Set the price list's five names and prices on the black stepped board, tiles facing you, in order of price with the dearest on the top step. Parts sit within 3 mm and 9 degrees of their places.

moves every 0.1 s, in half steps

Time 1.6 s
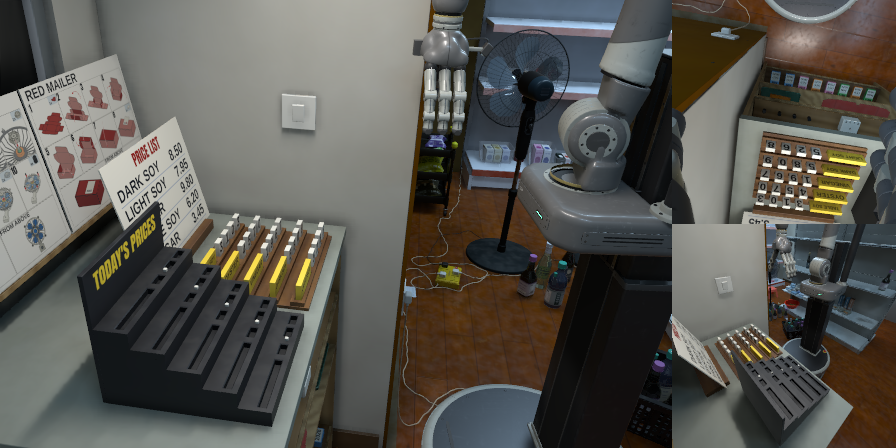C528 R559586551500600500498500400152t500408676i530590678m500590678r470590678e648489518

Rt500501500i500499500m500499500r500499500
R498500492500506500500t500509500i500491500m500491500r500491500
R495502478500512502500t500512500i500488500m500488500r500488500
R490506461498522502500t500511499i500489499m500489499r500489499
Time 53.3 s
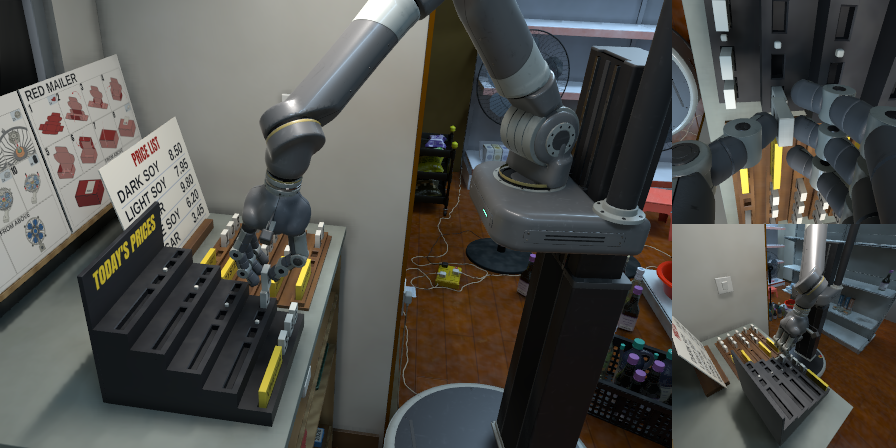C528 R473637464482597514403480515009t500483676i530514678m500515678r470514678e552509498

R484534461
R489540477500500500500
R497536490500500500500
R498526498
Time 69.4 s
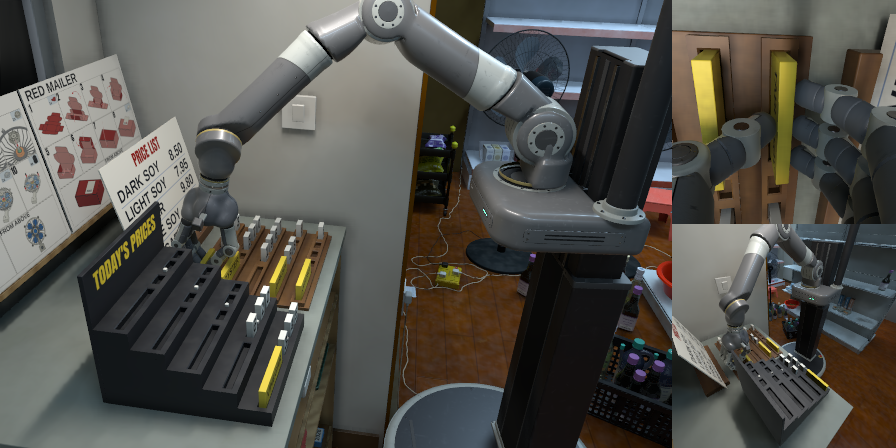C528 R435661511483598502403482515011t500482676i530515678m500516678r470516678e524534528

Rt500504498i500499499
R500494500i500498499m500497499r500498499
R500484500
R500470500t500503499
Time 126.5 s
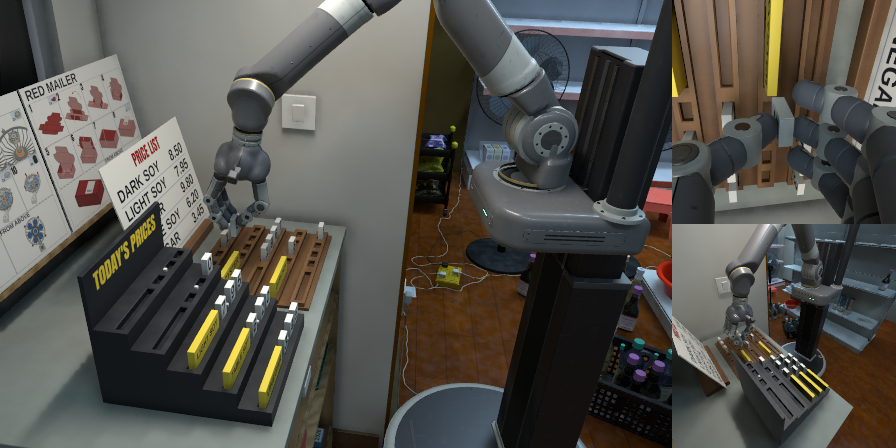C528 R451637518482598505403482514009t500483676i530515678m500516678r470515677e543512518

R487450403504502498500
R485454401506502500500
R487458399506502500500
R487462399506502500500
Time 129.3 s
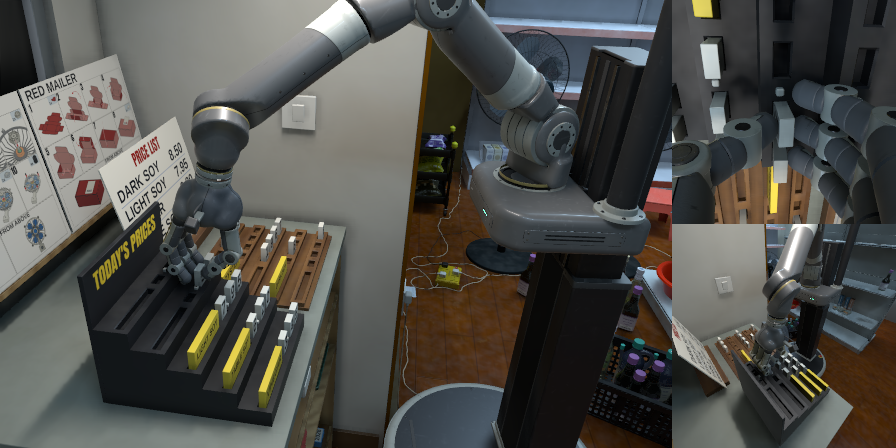C528 R444637464481598504403480516009t500483675i530515678m500516678r470515677e539522493

hold
hold
Rt500501500
Rm500499500
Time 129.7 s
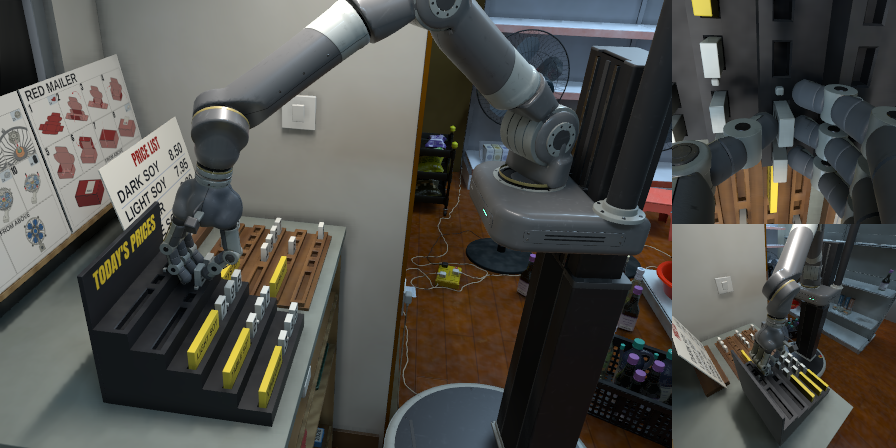C528 R444637465481598504403480517009t500483676i530515678m500516678r470515677e539522493

Rt500499500i500501500m500501500r500501500
Rt500498500i500503500m500503500r500503500
Rt500497500r500502500
hold
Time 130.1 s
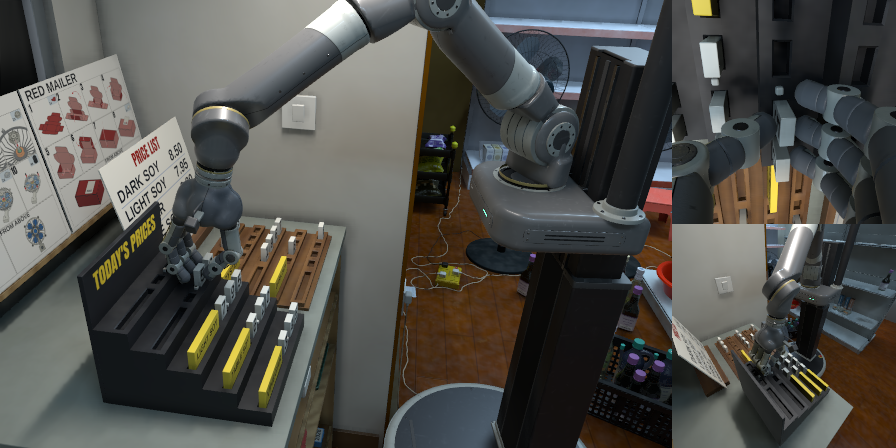C528 R444636465481598504403480517013t500482676i530517678m500518679r470516677e539522493

Rt500498500i500502500r500501500
Rt500498500r500502501
R500496500
R500488500
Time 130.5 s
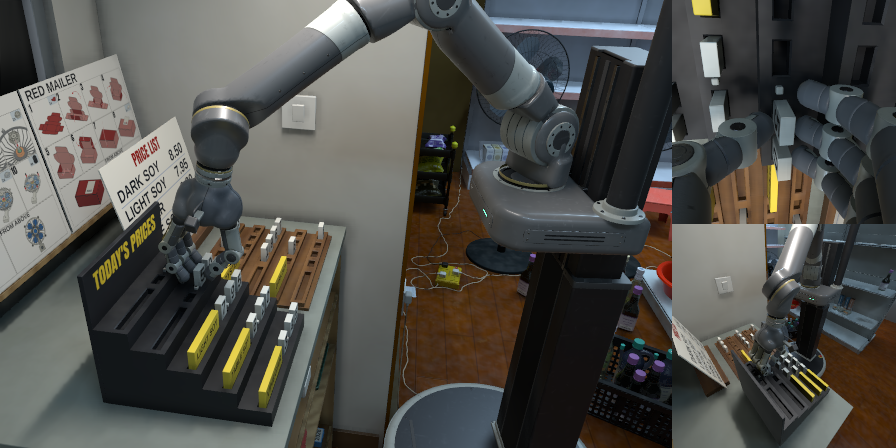C528 R444636465481598504403480517016t500479676i530519678m500519679r470518678e539522493

R502478504
R509476521
R520480539
R529484554
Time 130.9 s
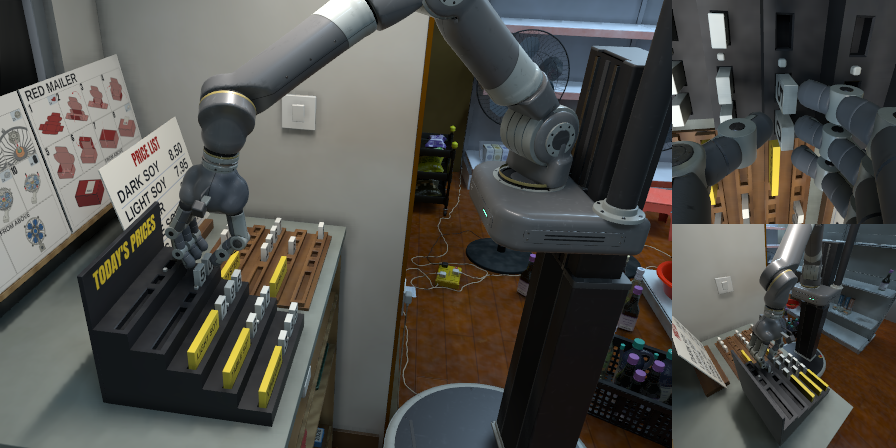C528 R446632469480598504403480517016t500479676i530519678m500519679r470518678e542517496

R537490564
R542496574
R546502581
R549508587
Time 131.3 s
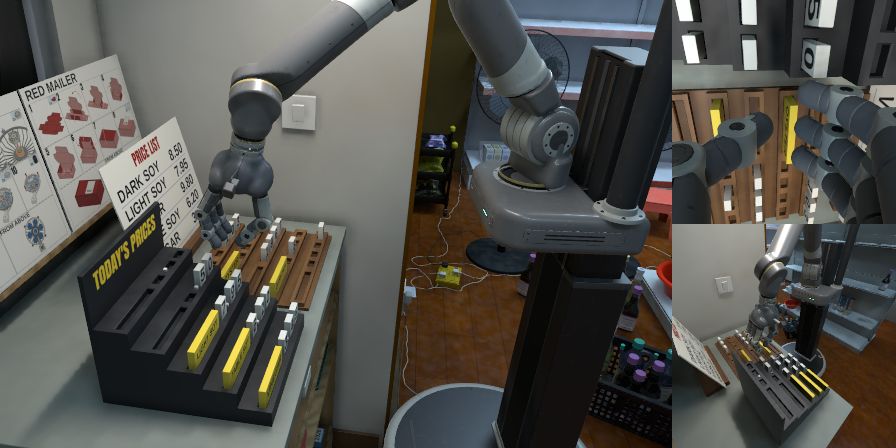C528 R456631488480598503403480517016t500479676i530519678m500519679r470518678e549509504

R551514591500498498500
R553516591
R553518591
R555520591500500498500
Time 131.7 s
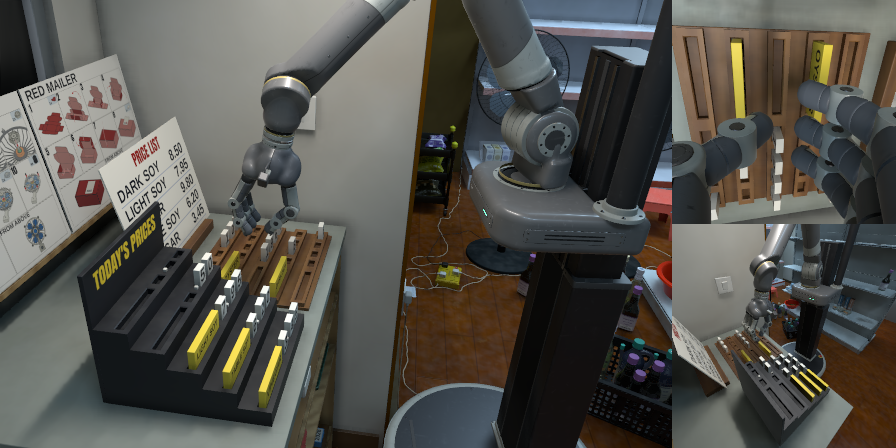C528 R467634505481598503403480516016t500479676i530519678m500519679r470518678e555503513

R555522593
R553524591500500498500
R553526591
R551526589500500498500
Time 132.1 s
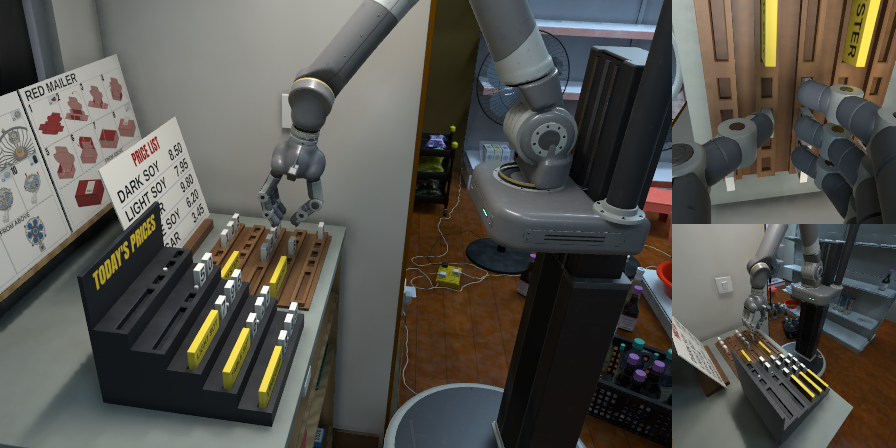C528 R480640528481598503403481515016t500479676i530519678m500519679r470518678e560500522

R551528589
R550528585
R548528581
R544528572500500498500
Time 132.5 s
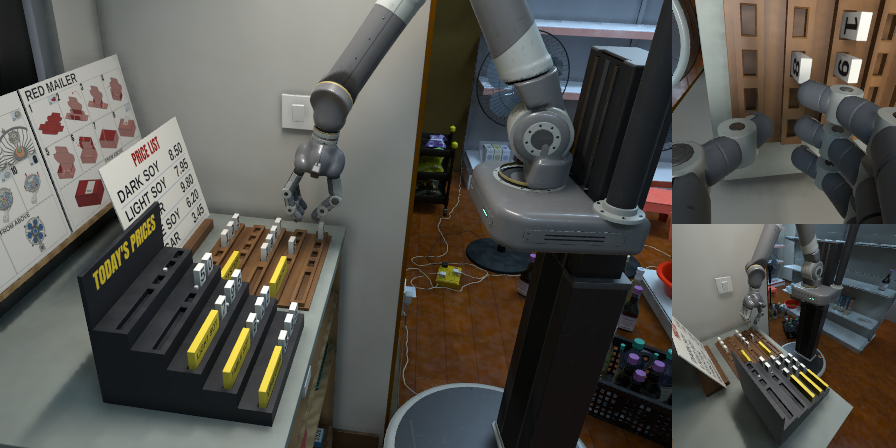C528 R490646545482598502403482515016t500479676i530519678m500519679r470518678e562500532

R539530566
R531528554
R524526539
R513524521
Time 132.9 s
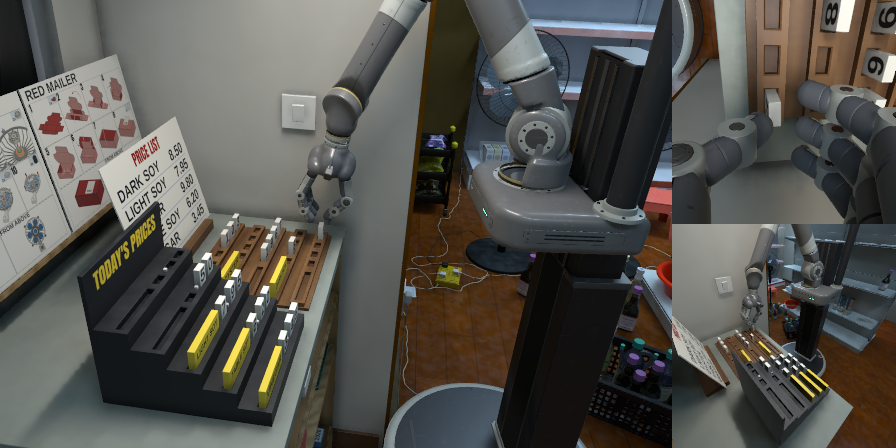C528 R498653558483598502403482515016t500479676i530519678m500519679r470518678e561501540

R504520504
R498512500
hold
hold
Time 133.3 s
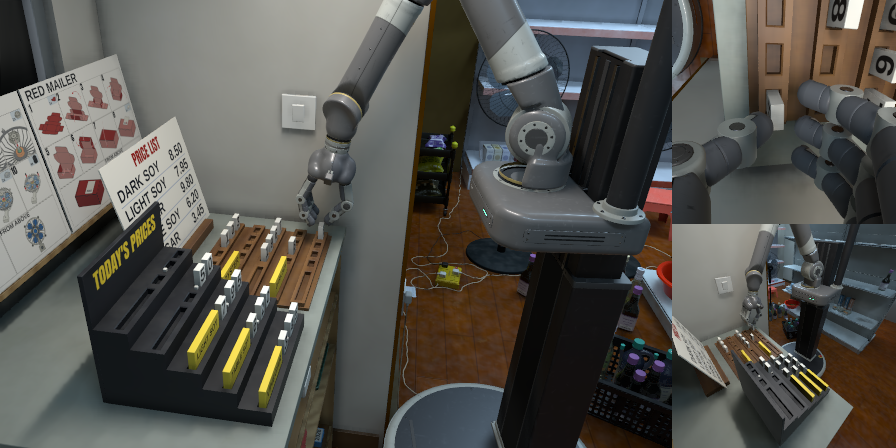C528 R497655558483598502403482515016t500479676i530519678m500519679r470518678e559503541

R502502500500498500500
R502514498500496500500
R502526498500496500500
R502528498
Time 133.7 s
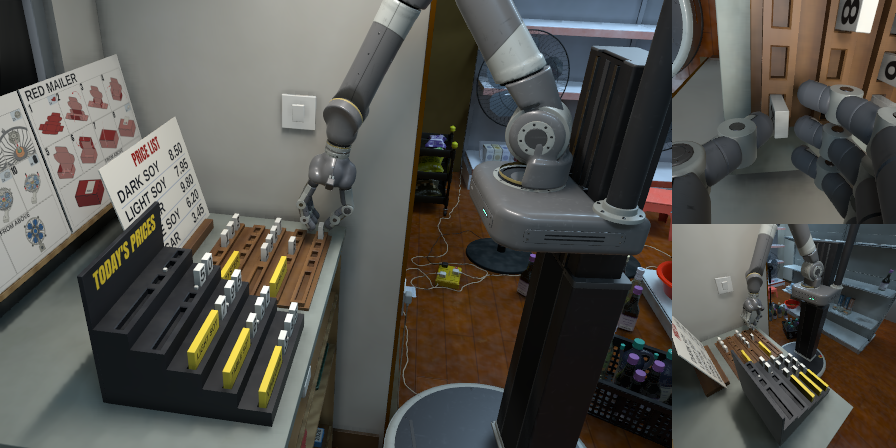C528 R498658558483598502402483513016t500479676i530519678m500519679r470518678e557504542

R500522500
R500512500
R500504500
hold
hold
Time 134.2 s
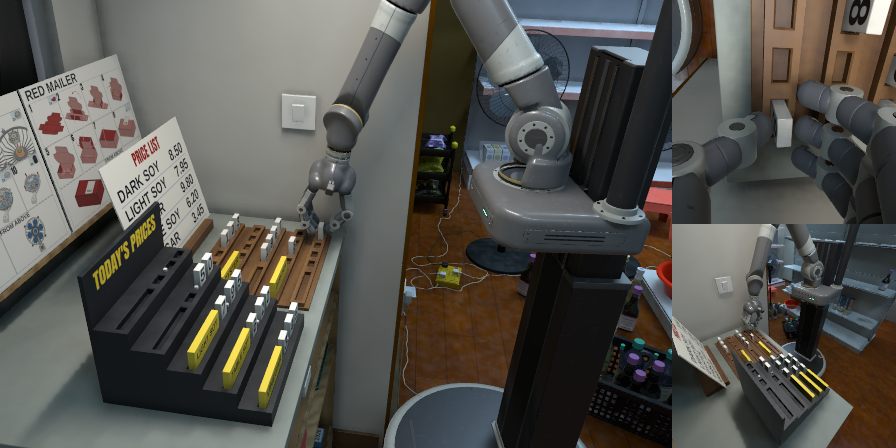C528 R498661558483598502402482513016t500479676i530519678m500519679r470518678e555506543

Rt500504500i500496500m500495499r500496500
Rt500505500
Rt500502500i500499500m500499500r500499500
Rt500503499i500499499m500498499r500498499
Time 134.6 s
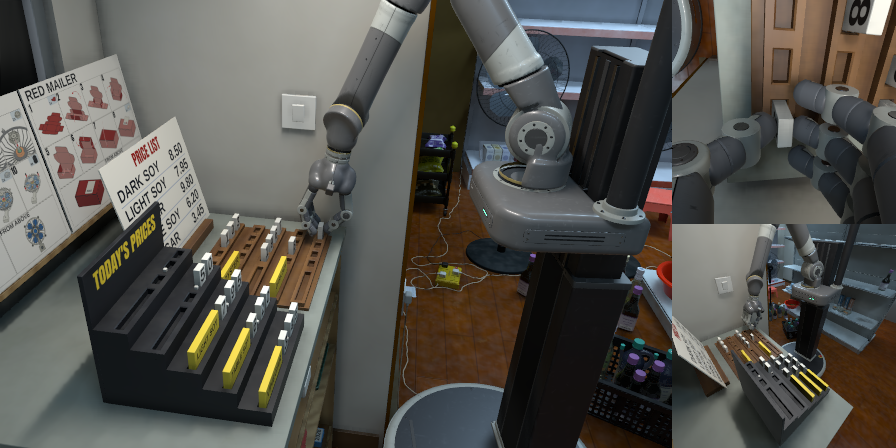C528 R498661558483598502402482513011t500482676i530516678m500516678r470516678e555506543

R500498500
R500492500i500499500
R500486500m500498500
R500474500
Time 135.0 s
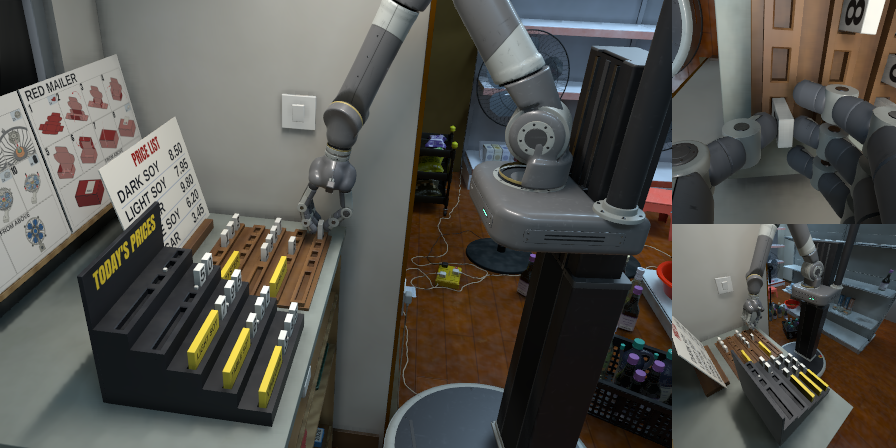C528 R498659558483598502402482513010t500483675i530515678m500516678r470514677e556505543

R498464498
R493460482
R484462463
R475464447502500500500
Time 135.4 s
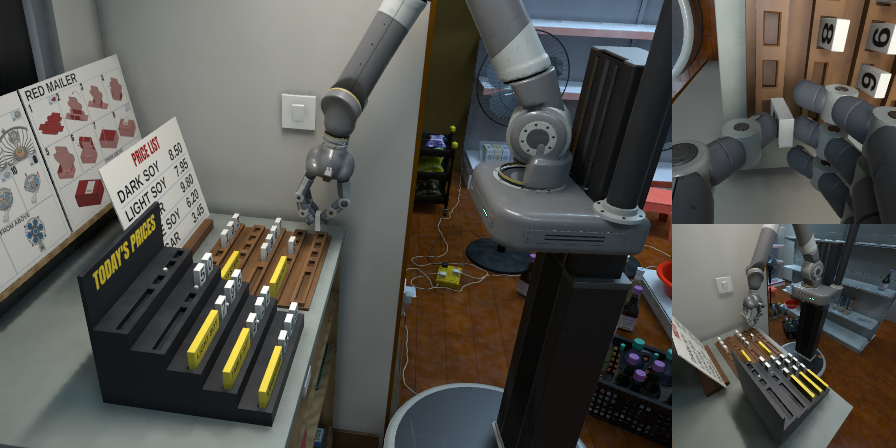C528 R495650552482598502402482513010t500483675i530515678m500516678r470514677e561501538

R469466434
R464468422502500500500
R462470416504500500500
R459470410
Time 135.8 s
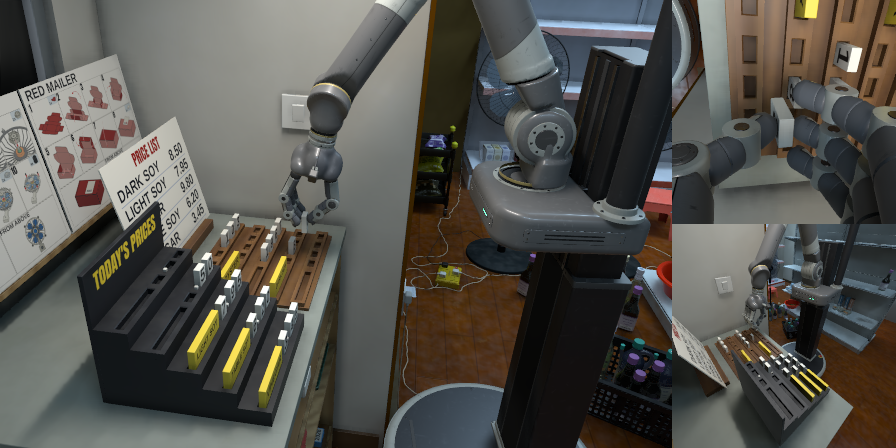C528 R487643534482598504403482513010t500483675i530515678m500516678r470514677e562499526

R457470406502502500500
R457472406504502500500
R455474403504500500500
R455476403504500500500
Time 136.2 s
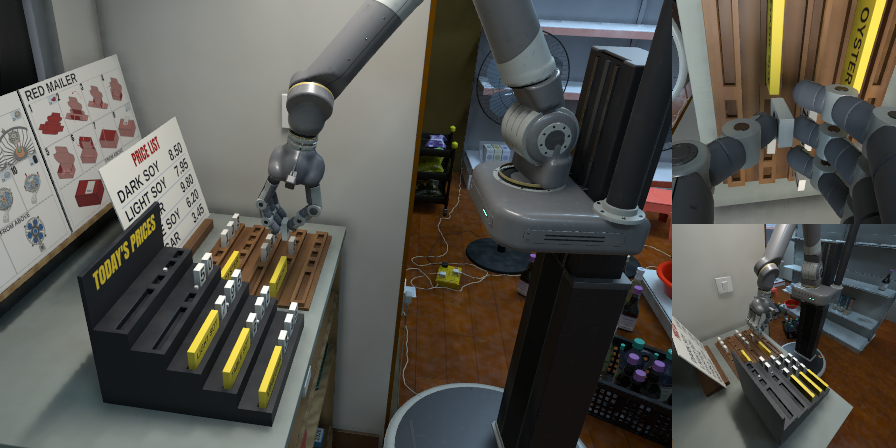C528 R477637513482598507403481513010t500483675i530515678m500516678r470514677e561500515

R455478403504502500500m500497499
R455480403
R455482403502500500500
R453482405504500502500
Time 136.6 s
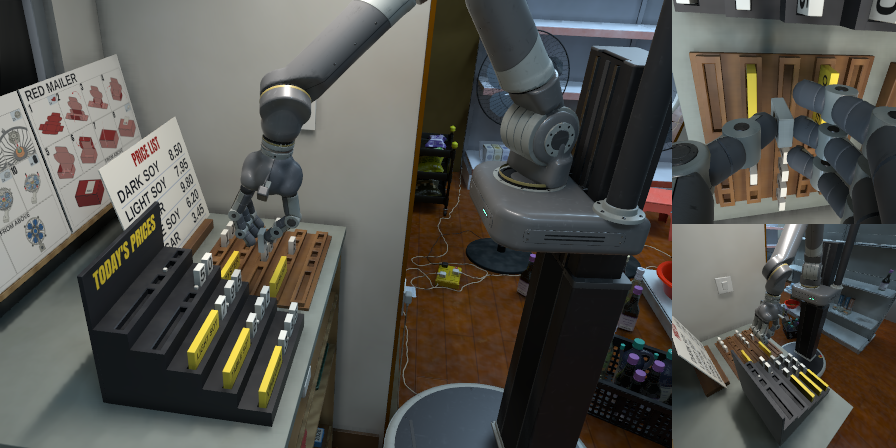C528 R467633491483598510403481514009t500483675i530515678m500515678r470514677e556504504

R453482405504502502500
R453484405
R451486407502500500500
R451488411504500500500
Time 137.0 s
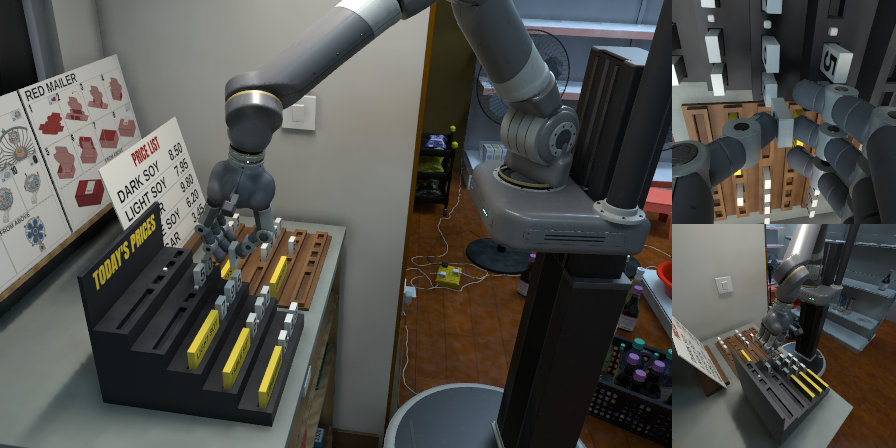C528 R458629473483598513403481514009t500483675i530515678m500515678r470514677e550511493

R450490417
R452494425502500502500
R453498435
R457502448
